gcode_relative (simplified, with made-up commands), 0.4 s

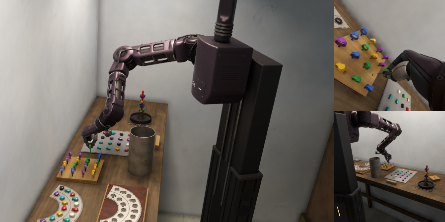R 491 -178 942, -7 -20 -98, 94 -35 0, 0, tips 12 34 105, 14 43 105, 5 36 58, -8 34 51, -18 33 46. Base. Camera 683 1199 1740, -32 -86 -41, -95 31 10

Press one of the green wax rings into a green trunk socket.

G91 G1 X-19.6 Y-54.6 Z17.9 A-1.0 B4.5 C-4.6 S0.0
